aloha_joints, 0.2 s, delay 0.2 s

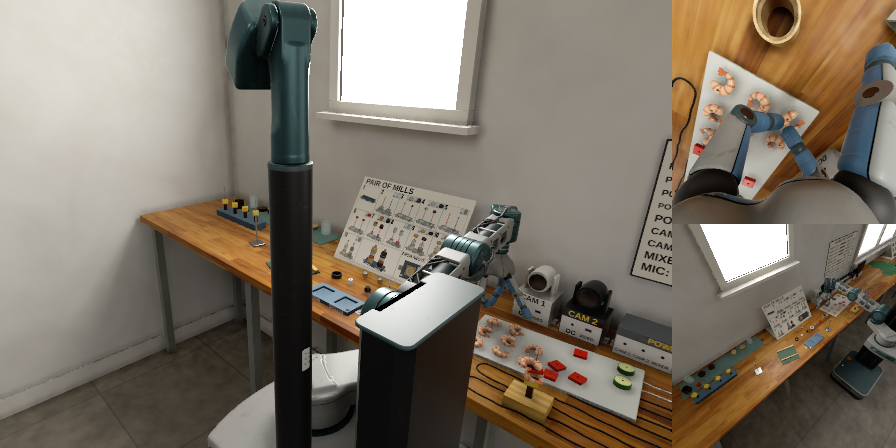R joints 120 -28 69 22 -28 95 40, -11 -656 934, -4 10 -99, -23 -97 -8, 3, tips 0 -13 154, 120 0 141, 0 9 152, -121 0 141. Torso joints 589. Base. Camera -427 483 1558, 64 -70 -33, -73 -68 2
[2.089, -0.492, 1.196, 0.392, -0.495, 1.658, 0.695, 0.02, 0.000, -0.013, 0.154, 0.120, 0.000, 0.141, 0.000, 0.009, 0.152, -0.121, 0.000, 0.141, 0.589, 0.000, 0.000, 0.000]

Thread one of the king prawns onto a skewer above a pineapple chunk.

[2.061, -0.441, 1.267, 0.303, -0.509, 1.668, 0.673, 0.12, 0.000, -0.019, 0.157, 0.124, 0.000, 0.138, 0.000, 0.019, 0.157, -0.124, 0.000, 0.138, 0.589, 0.000, 0.000, 0.000]
